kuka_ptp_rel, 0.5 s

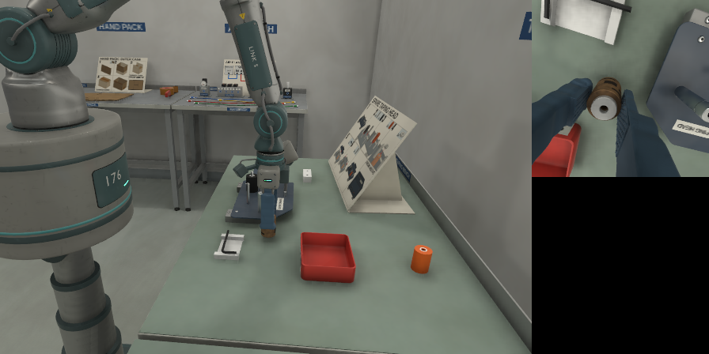R joints -5 55 109 0 16 3, 529 46 900, 0 0 -100, -4 100 0, 35. Torso joints 376. Base. Camera 615 -716 1324, -12 92 -38, 99 13 1

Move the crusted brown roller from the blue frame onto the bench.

PTP_REL {A1 0.04, A2 1.64, A3 -0.78, A4 0.00, A5 -0.66, A6 -0.03}
GRIP(45.7)
